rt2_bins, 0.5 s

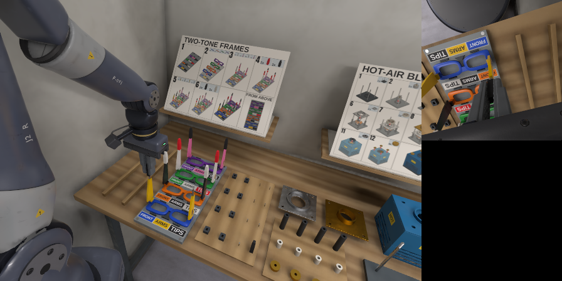R 338 -163 143, 1 -1 -100, 56 83 0, 9. Camera -154 -221 568, 81 -19 -55, -18 -98 8

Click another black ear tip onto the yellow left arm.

0 127 128 113 128 128 128 255
